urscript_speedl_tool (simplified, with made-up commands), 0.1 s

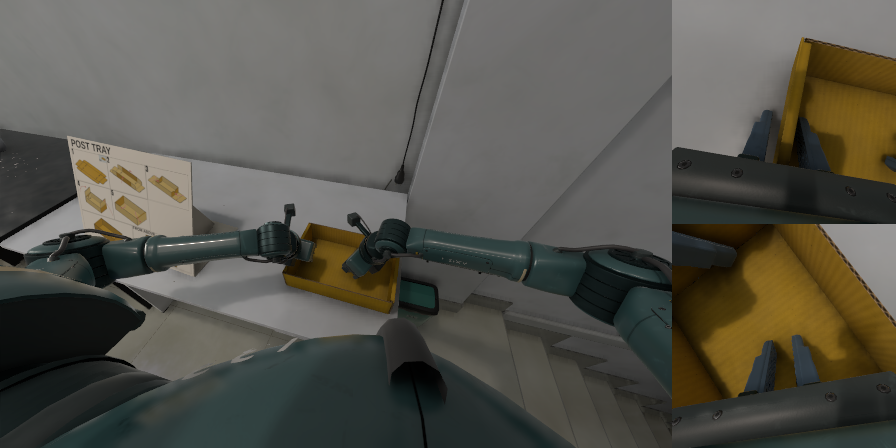R 38 518 345, -35 89 30, 64 -1 77, 20. L -98 513 391, 11 84 53, 96 5 -28, 28. Base. Camera 536, 0 72 69, 100 0 0

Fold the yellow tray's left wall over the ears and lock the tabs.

right: speedl(in_tool([0.000, 0.000, 0.000, 0.00, 0.00, 0.00]), a=5)
right: rq_move(208)
left: speedl(in_tool([0.003, -0.017, 0.000, 0.27, 0.02, 0.14]), a=5)
left: rq_move(189)
set_base([0.000, 0.000, 0.00])
